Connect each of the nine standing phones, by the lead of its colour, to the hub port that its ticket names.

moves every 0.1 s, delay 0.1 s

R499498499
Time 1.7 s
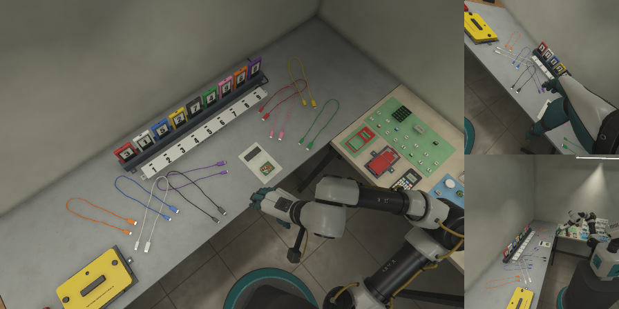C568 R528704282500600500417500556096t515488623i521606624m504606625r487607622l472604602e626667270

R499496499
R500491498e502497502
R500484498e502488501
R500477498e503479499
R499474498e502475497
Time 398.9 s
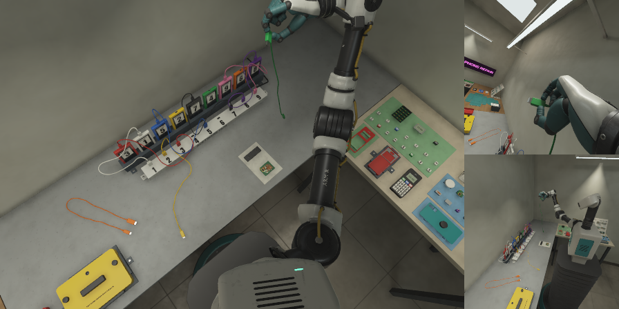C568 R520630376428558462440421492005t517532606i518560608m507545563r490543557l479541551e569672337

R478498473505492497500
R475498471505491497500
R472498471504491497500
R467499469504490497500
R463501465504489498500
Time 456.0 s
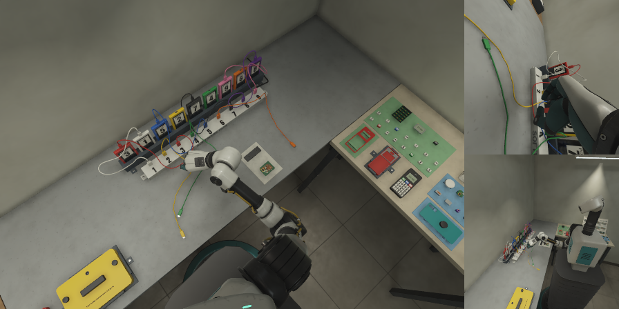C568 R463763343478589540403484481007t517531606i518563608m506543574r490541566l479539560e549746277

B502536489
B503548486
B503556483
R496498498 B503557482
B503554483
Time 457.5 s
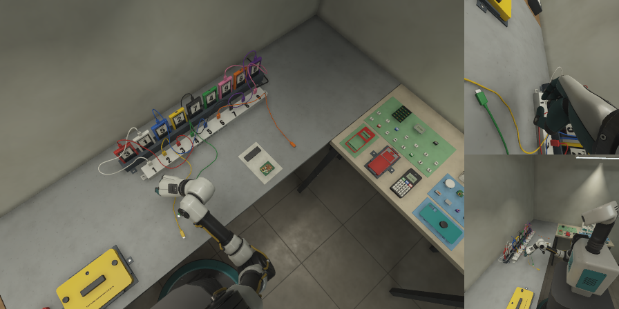C568 R441763319481589541402484491007t517531606i518563608m506543574r490541566l479539560e519747244

hold
hold
R505501498495503499500
R509503496489507499500
R514505493483511498500
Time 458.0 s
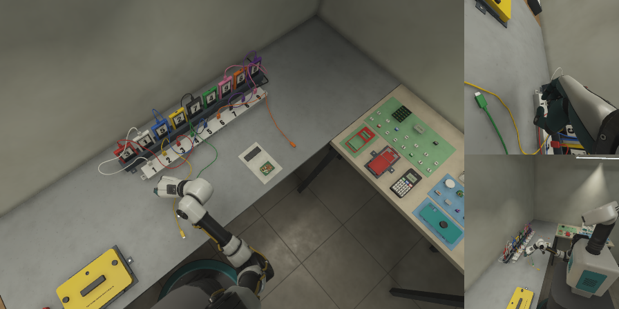C568 R441763318483590539402484493007t517531606i518563608m506543574r490541566l479539560e519746244

R517507491479514496500
R518510490476516496500
R516513490477517496500
R514517491479516497500
R510521493481514498500
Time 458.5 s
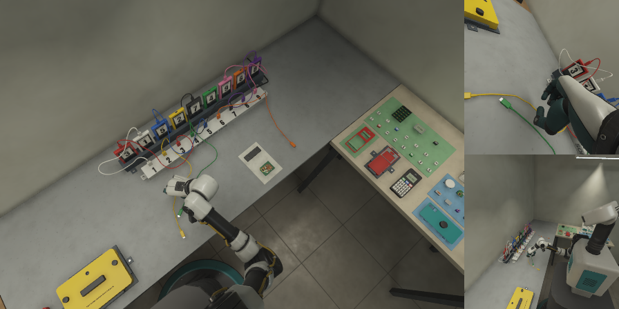C568 R450769313494600507403492522007t517531606i518563608m506543574r490541566l479539560e526743247

R506522496487510499500
R501520498493506500500
R499512498
hold
hold
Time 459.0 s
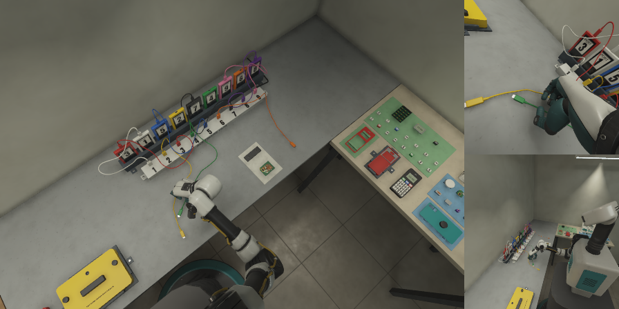C568 R453779310494599487408500538007t517531606i518563608m506543574r490541566l478539560e526743246

hold
R498503496
R496509491500499500500
R495512488
R495513488500499499500
R496512489
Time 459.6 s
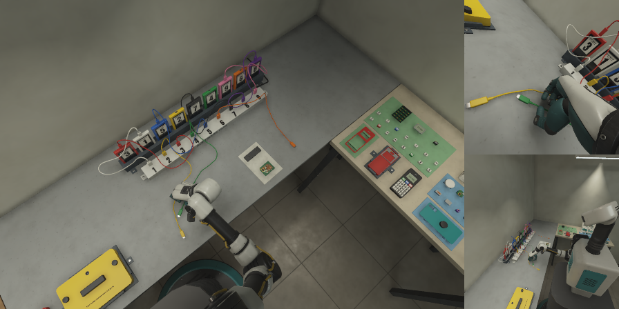C568 R452783307494599487407500537007t517531606i518563608m506543574r490541566l479539560e524745242

R496510492
R497507495
R499504498
hold
hold
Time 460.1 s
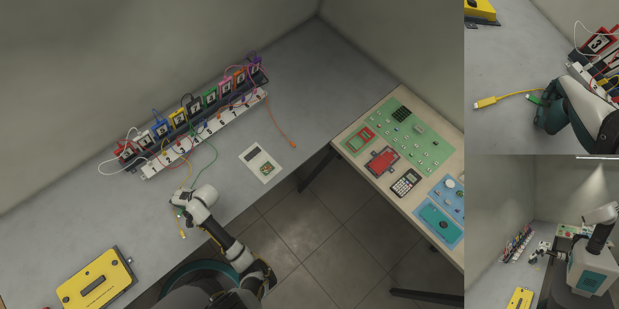C568 R451788304495599487407500537007t517531606i518563608m506543574r490541566l479539560e521748238

Rt500505500i500495500
hold
hold
Ri500495500
R499500499
Rt500501500i500495500
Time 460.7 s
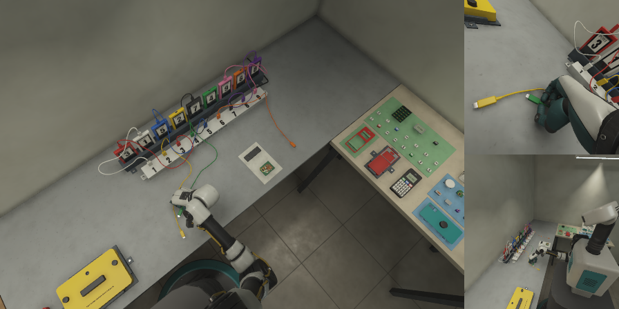C568 R451788304495599487407500537000t517536606i518558608m506543574r490541566l478539560e521747238

Rt500502500i500496500
Ri500496500
Rt501502498i501497498
Rt501503498i501496498m500500499r500500499l500500499
Rm500500498l500500498
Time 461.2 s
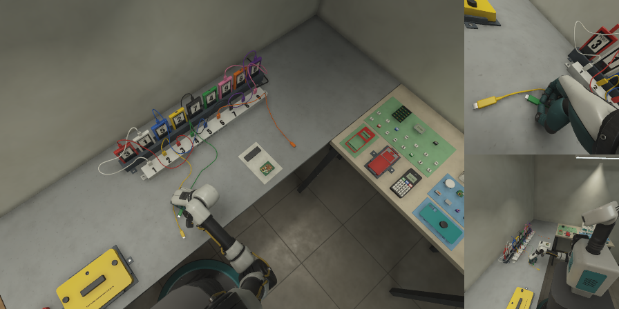C568 R451788304495599487407500537000t517537606i519553608m506543574r490541566l478539560e521748238

Rt500503499r500500498
Rm500500498
hold
hold
R500498499
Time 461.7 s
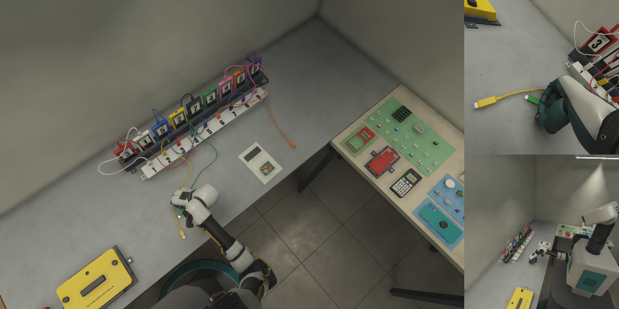C568 R451788304495599487407500537000t518537605i519553607m506543572r490541564l478539558e521748238

R500495500
R500490501l501500499
R500486503r500500499
R501482506m500500499
R502481508
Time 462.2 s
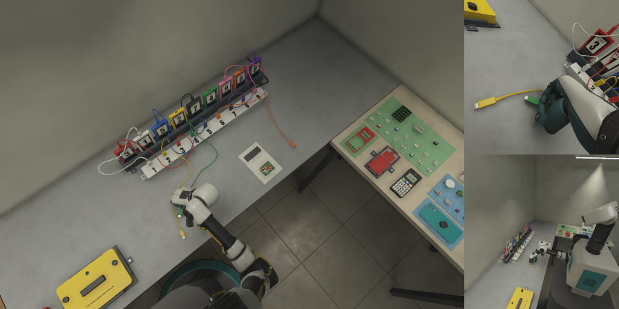C568 R451785304495599487407500537000t518537606i519553607m506543571r490540563l479539557e522747239

R502483509l500501499
R503488508m500500499r500500499
R502493504
hold
hold
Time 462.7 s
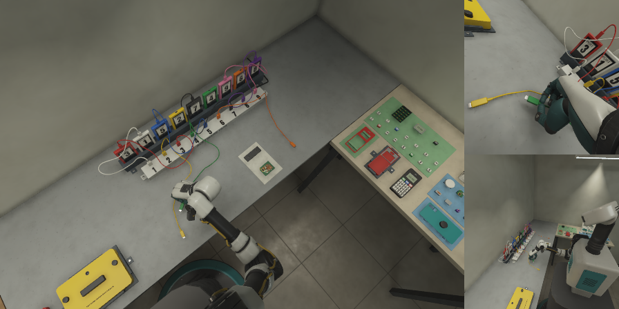C568 R453778308495599487407500537000t518537606i519553607m507543570r490540562l479540556e526744245

hold
hold
R499499500
hold
hold
R499499499
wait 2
R492490506504495502500
R484479513509490505500
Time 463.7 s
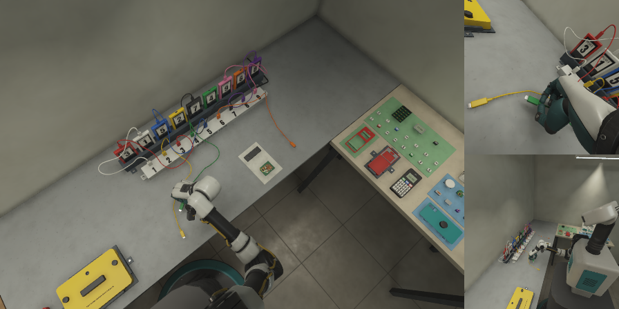C568 R452778308495599487407500536000t518537606i519553607m507543570r490540562l479540556e526744245

R477469519514484508500
R473465521518479509500
R472464522521477510500
R472465521522477510500
R474467519522478510500
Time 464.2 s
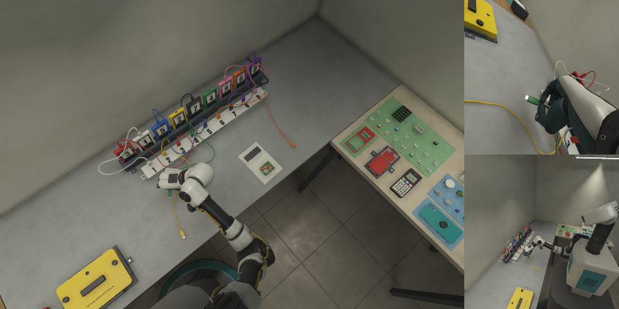C568 R439762320480597513402480500000t518537606i519553607m507543570r490540562l479540556e520742255

R474467518522478510500m500500501r500500501l500500501
R476469516522480510500
R479472514521483509500
R484477511517487507500
R489483508512491505500
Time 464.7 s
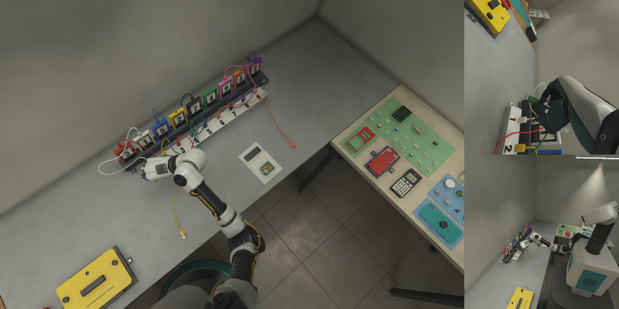C568 R426746330456582537414473457000t518537606i519553607m507543571r490540563l479540557e512738264

R494491503506495503500
hold
Rm500500499r500500499
Rl500500499
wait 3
R500498498
hold
hold
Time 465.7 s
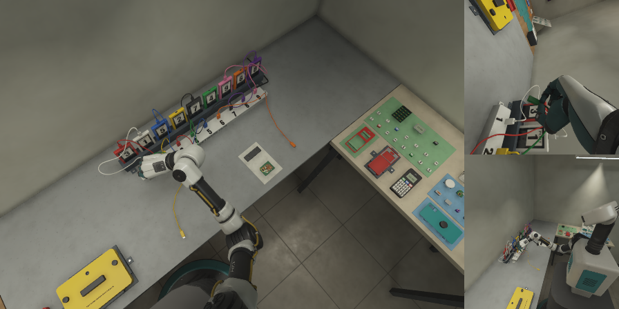C568 R424743332451577540418473450000t518537606i519553607m507543570r491540562l478540556e510737266

hold
B500498500
B500493500
B500486500
B499479500
B499472501
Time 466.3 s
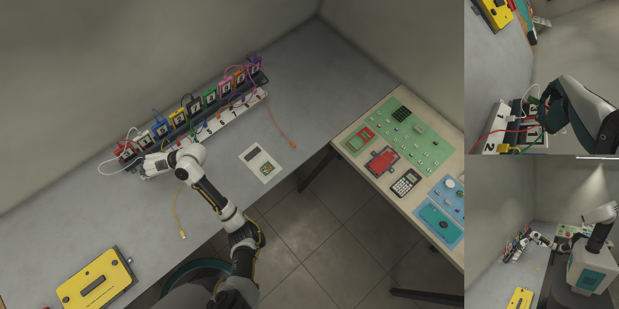C568 R427743334451577540418474450000t518537606i519553607m507543570r491540562l478540556e513737268

B499466501
B500462500
B499457500
B499455501
B499452501
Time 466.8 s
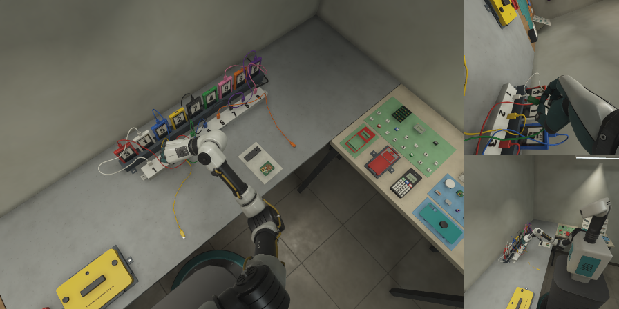C568 R444743347451577540418473450000t518537606i519553607m507543570r491540562l478540556e528737280

B499451500
B499450500
B499451501
B499455501
B499458501
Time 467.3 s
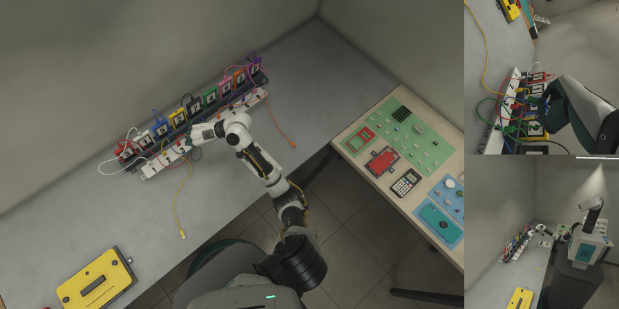C568 R465743363450577540418473450000t518537606i519553607m507543570r491540562l478540556e549737296

B499461500
B500467500
B500473500
B500479501
B499486501
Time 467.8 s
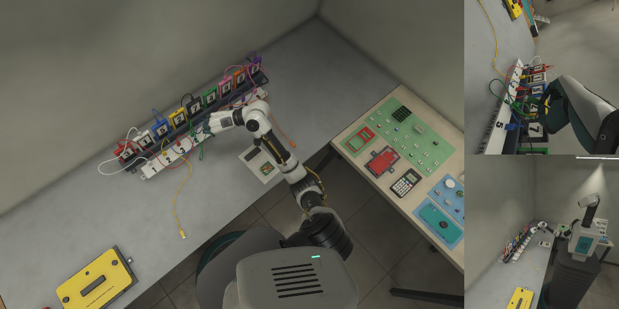C568 R480743374450577540418473449000t518537606i519553607m507543570r491540562l478540556e565737308

B500494500
hold
hold
hold
hold
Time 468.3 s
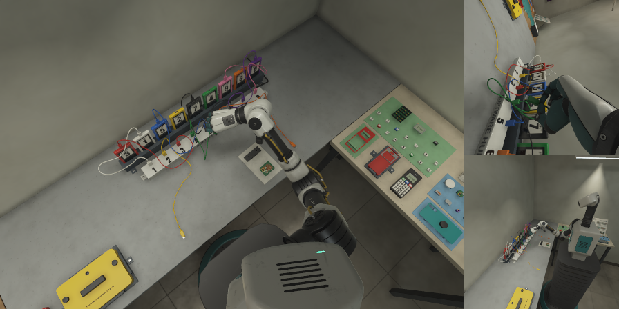C568 R481743375450577540418473449000t518537606i519553607m507543570r491540562l478540556e568737311

hold
hold
hold
hold
hold
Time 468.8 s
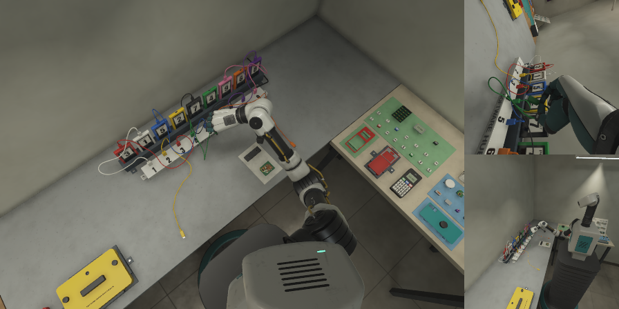C568 R481743376450577540418473449000t518537606i519553607m507543570r491540562l478540556e568737311

hold
hold
hold
R495493503505497503500
R490485507511493506500
R484475510517487507500
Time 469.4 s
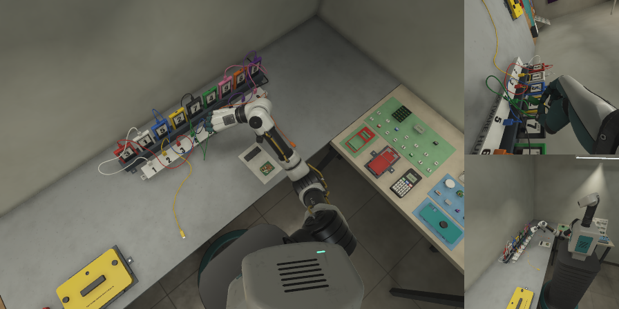C568 R480741377447574542420474446000t518537606i519553607m507543570r491540562l478540556e568737311

R480469511520484507500
R480470516521484509500
R483477523521488512500
R489486534519494514500
R495495542516501516500
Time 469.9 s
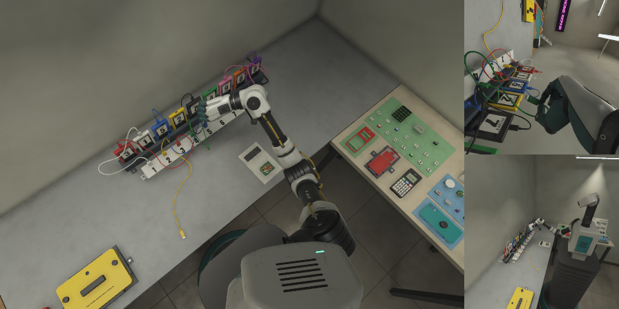C568 R470728387426546548440486421000t518537606i519553607m507543570r491540562l478540556e560731319

R503503548514508515500
R509509549512513512500
R512512544510515507500
R512513538508516504500
R509512529506514501500m500500501l501500501
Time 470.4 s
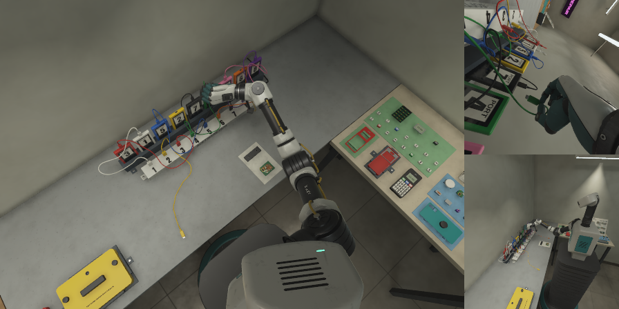C568 R473731412429519568429489430000t518537606i519553607m507543570r491540562l478540556e557726325

R505508520505510499500r499500501
R502503510503506499500
hold
hold
Rm500500499r500501499l500500499
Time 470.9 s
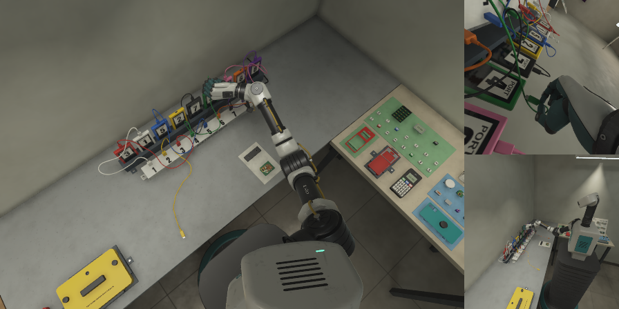C568 R476734421439515578421493439000t518537606i519553607m507543571r490540563l479540557e555725325

hold
hold
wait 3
R499502498505499503500
R499505498508498506500
R500506498506499504500
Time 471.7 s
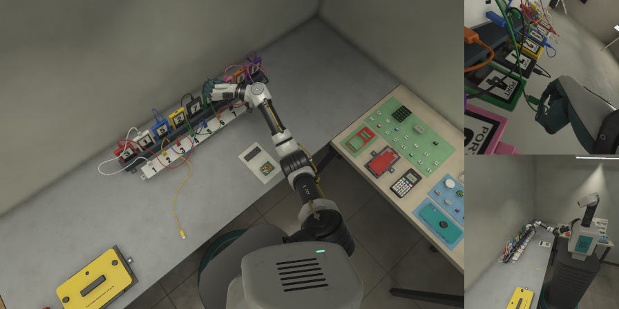C568 R475735420438510578422493438000t518537606i519553607m507543570r490541562l478540556e555725325

R501503498
R500503498501500500500t500504498i500496498
R500502498
Rt501505498i501495498m500501498r500500498l500500499
Rt501506497i501494497
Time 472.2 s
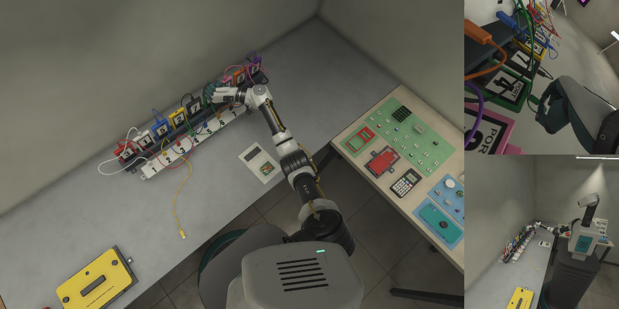C568 R476737420437505577422494437000t517538606i519553608m507543570r490541562l478540556e555725325

hold
Rt501508496i501493495m500500498r500501498l501500498
hold
Rt502509496i502492495
R500499498t502510495i502491494m500500499r500500499l500501499
R500501498
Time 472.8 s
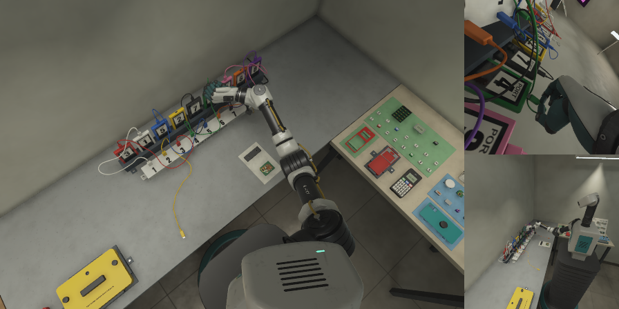C568 R476738420437505577422494437000t517538606i519552608m507544566r490542559l479540554e555725325

R499503498t501511494i502490493m500500498r500501498l500501499
R499504498t502512494i502489493
R500507498t502512493
R500509498t502513493i502487492r500500501
R500510498i503487491m500500501
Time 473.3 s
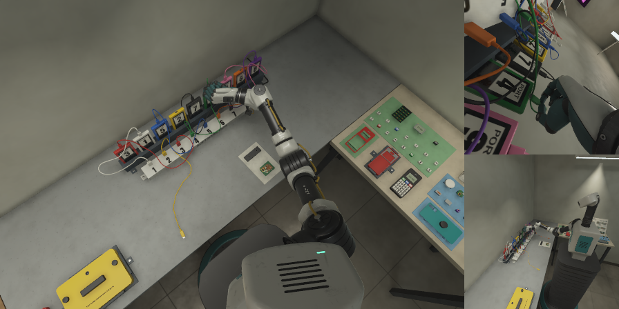C568 R476739421437505578422494437000t516538606i519553608m507544564r490543557l478541552e555725326

R500511497t503514492i503486490l501499501
R500512497t504515491i503485489m500500502r500499501
R500513497
Rt505516490i504484488
R501513497
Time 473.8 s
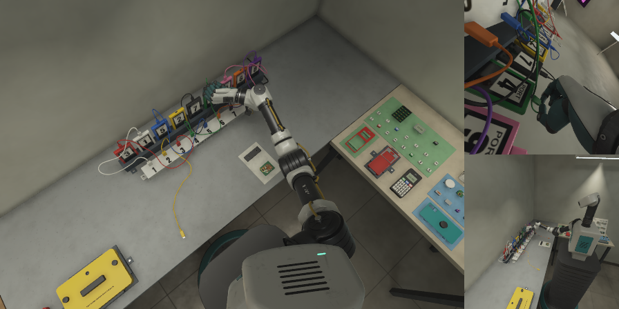C568 R475739421437504577422494437000t515539606i519553609m507544566r490542559l479540553e554724326

Rt505517489i504482486
hold
Rt505518488
R501511497
R501505497t505512492i503488490m500500501r500500501l500500501
R500499498500500500500t503500498i500501496m500498504r500499504l501498502
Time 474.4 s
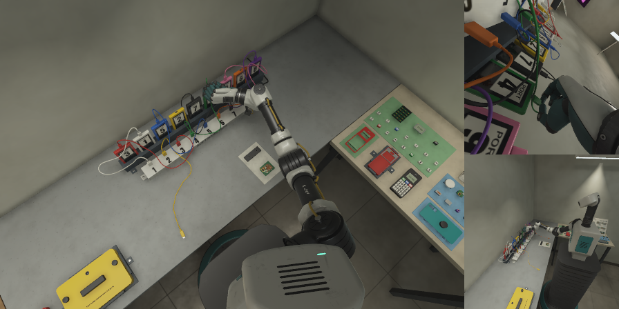C568 R475739421437504577422493437000t514539606i519553609m507544566r490541559l479540553e553724326

R499498498t503491500i499511498m500498505l500499505
Rt502489501i498513499
Rt502488502i498513501r500500502
R500498496t503492501i499505501m499501503r500500502l500500502
R502497495i500500501
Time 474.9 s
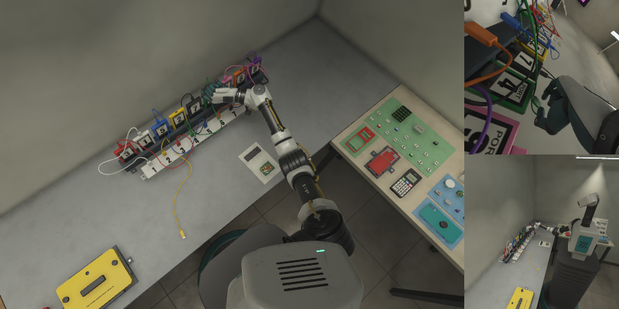C568 R475739421437505577422493437010t516529606i517565607m507542571r490541563l479539558e554724326

R504496493t501500500i500498500r500500502
R509497488t499503500m500501501
R514497482
R517497478
R515497479
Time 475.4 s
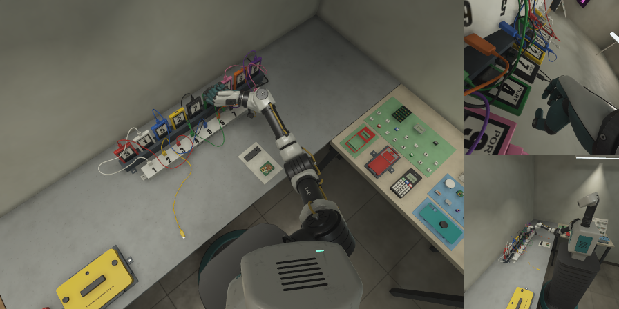C568 R479739416437505578422493437012t517527607i517566608m506543574r490540566l479539559e561728322

R509497486t500501500
hold
hold
hold
hold
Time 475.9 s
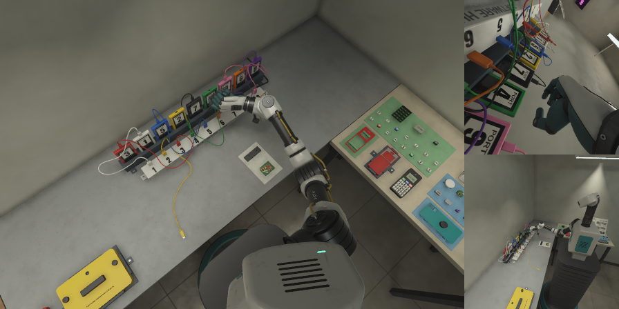C568 R483739411437504577422493437011t517529607i517566608m506543574r490540566l479539559e568731318

R506494491496497498500t500501499i500498499
R512491483491494497500t501504498i501495498m500500498r500500499l500500499
R517494478484491494500t500501499i500498499m500500501r499500500l501500500
R517500477478490492500t501504499i501496499m500500498r500500498l500500498
R515506477474491490500t500499501i500501501m500500501r500500501l500500501
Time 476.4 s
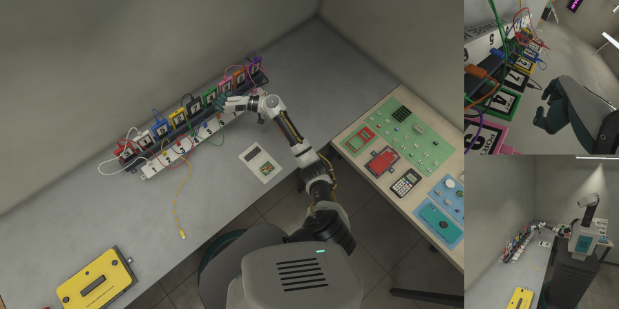C568 R487737405432517571427489433007t518531605i518563606m506543573r490540565l479539559e575729318

R513510478473492489500
R511512480472494489500m500500502
R508512483472497490500
R504513488472499490500t500499500
R500514493472501490500
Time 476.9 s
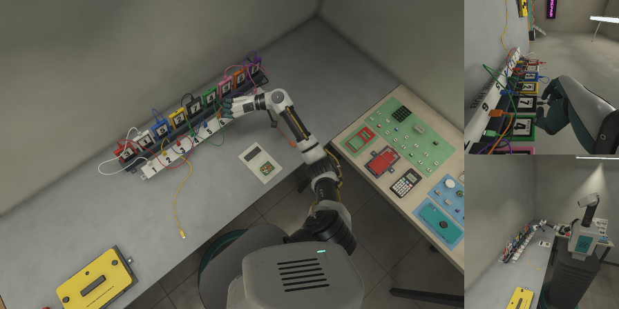C568 R494745394431558544431468435008t518531606i518563607m506543574r490540566l478539560e578726320

R495516499472503491500
R491517504473504491500
R487519505477503492500
R484519504483502493500
R486517502490501495500
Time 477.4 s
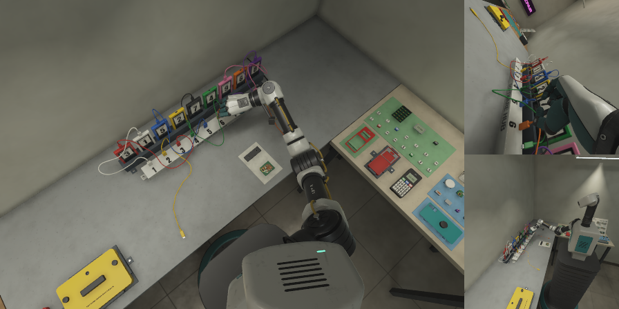C568 R492755393444582511423453457008t518530606i518564607m506543574r490540566l478539560e562723326

R490511500496501497500
R496505498
hold
hold
R500498499
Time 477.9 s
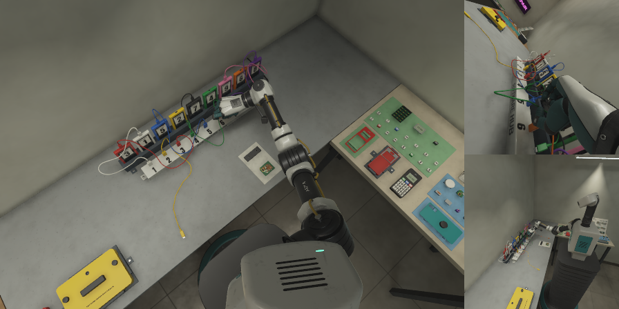C568 R487762394448585504420453463008t518530606i518564607m506543574r490540566l478539560e553721329

hold
hold
R497502499
R495506499
R494507499
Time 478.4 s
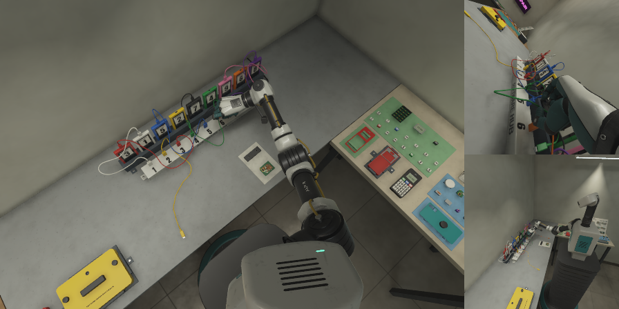C568 R487762394448585504420453463008t518530606i518564607m506543574r490540566l478539560e553721329

R495506499
R497504499
R498501498
hold
R500499498
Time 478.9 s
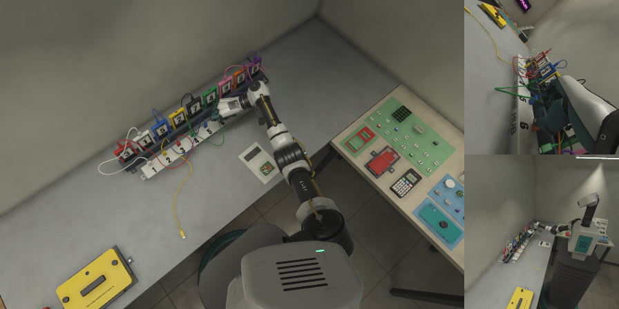C568 R485766394448585504420453463008t518530606i518564607m506543574r490540566l478539560e549719330

hold
hold
hold
Rt500505500i500495500
hold
hold
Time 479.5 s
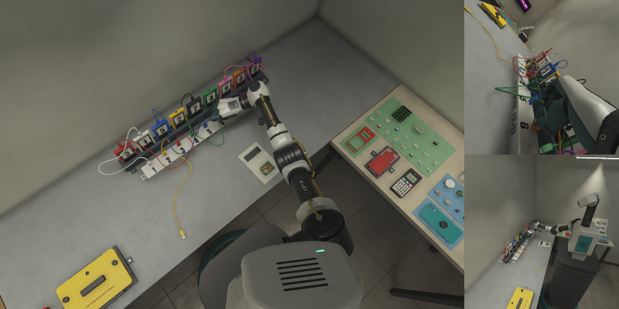C568 R485766394448585504420453463005t518532606i518562608m506543574r490540566l478539560e549719330

Ri501495500
Rt500501500i501495500
Rt500497500
Rt500496500i500495500
Ri500495500
